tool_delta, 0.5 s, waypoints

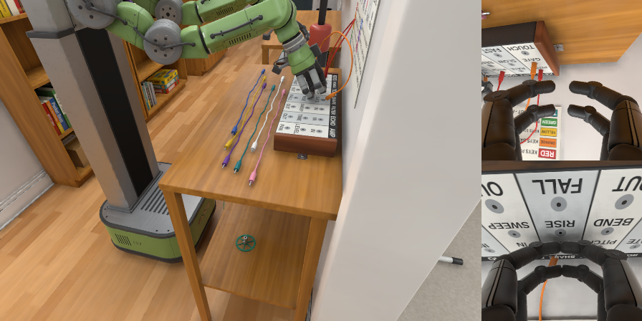R 218 359 769, 50 85 -14, 28 0 96, 0, tips 18 -8 130, 18 5 130, -18 6 130, -18 -7 130. L 213 296 1034, 69 64 -34, 44 1 90, 16, tips 18 16 131, 18 -16 131, -18 -16 130, -18 16 131. Base. Camera 1183, -3 61 79, 100 4 0

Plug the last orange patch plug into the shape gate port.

R510499513500500500500t500507496i500490493m500489493r500510493 L500500500500500500501t500500500i500500500m500499500r500500500 B500499500
